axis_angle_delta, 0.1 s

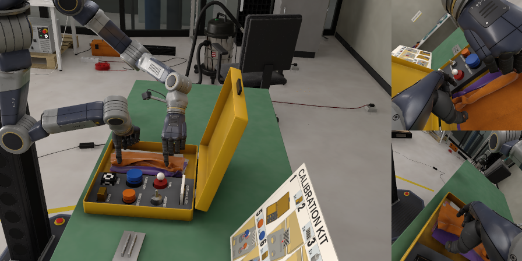R 327 -91 72, 0 -3 -100, -4 100 -3, 45, tips 15 6 125, 15 88 126, 6 44 74, -10 41 66, -21 39 60. L 479 -84 74, 1 -5 -100, -4 100 -5, 46, tips 15 -5 124, 15 -89 125, 6 -43 74, -10 -41 66, -21 -39 59. Base. Camera 629 -1108 771, -6 86 -50, 99 10 6

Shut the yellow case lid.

right position: 0.0 0.0 1.8; rotation: 0.51 0.82 0.26 0.1; gripper: 4.5; thumb: 0.0 0.0 0.0; index: 0.0 0.0 0.0; middle: 0.0 0.0 0.0; ring: 0.0 0.0 0.0; little: 0.0 0.0 0.0
left position: 0.0 0.0 1.7; rotation: 0.56 0.83 0.02 0.1; gripper: 4.7; thumb: 0.0 0.0 0.0; index: 0.0 0.0 0.0; middle: 0.0 0.0 0.0; ring: 0.0 0.0 0.0; little: 0.0 0.0 0.0
base: 0.0 0.0 0.0
